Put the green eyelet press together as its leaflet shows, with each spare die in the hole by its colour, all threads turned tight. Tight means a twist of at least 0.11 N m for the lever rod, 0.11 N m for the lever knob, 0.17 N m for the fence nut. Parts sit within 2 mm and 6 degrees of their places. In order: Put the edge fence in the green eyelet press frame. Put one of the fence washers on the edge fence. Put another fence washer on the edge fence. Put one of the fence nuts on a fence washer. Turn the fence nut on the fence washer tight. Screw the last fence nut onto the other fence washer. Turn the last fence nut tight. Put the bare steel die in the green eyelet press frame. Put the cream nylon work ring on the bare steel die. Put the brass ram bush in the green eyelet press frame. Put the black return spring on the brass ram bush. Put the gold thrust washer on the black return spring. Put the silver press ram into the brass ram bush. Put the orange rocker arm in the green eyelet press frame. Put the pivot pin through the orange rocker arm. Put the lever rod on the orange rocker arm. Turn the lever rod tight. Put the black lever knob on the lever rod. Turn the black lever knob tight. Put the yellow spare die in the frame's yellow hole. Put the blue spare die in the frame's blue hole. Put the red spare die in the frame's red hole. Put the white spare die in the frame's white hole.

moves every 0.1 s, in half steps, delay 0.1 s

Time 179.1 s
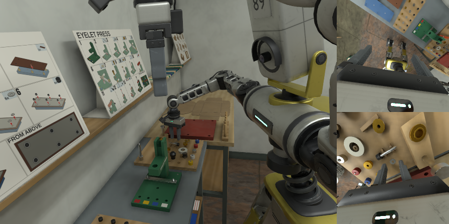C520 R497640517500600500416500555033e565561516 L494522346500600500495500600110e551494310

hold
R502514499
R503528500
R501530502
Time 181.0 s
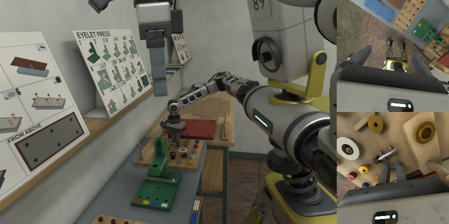C520 R497646516500600500417500555017e563563516 L494522346500600500495500600110e551494310

R506444448498524501500
R512448417497536503500
R513460396495546504500
R512472389494552505500
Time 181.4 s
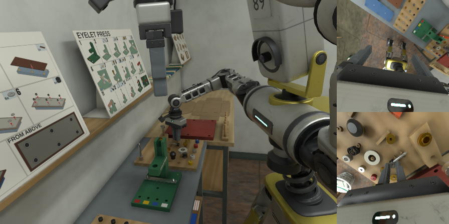C520 R498636506498600499427499568017e568560516 L494522346500600500495500600110e551494310

R509484386492556506500
R505492384494558508500
R502500384495558509500
R498504385495558509500
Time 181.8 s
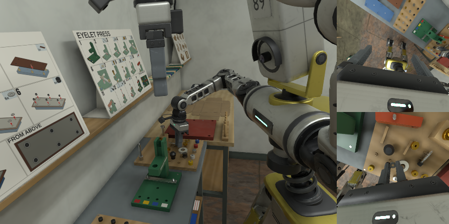C520 R501632479491600498465499594017e567560516 L494522346500600500495500600110e551494310

R494508386496558508500
R491510388498554507500e407546476
R485512388499548506500e391548463
R479512390499540506500e386550447
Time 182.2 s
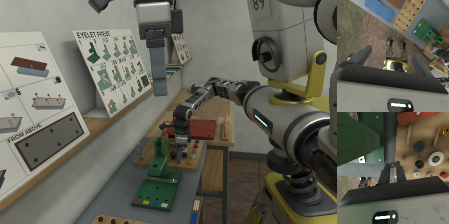C520 R499634455485599501504500600017e552569513 L494522346500600500495500600110e551494310

R474512397498530501500e391548434
R470510408499520498500
R477514438499512498500
R487518469500508500500
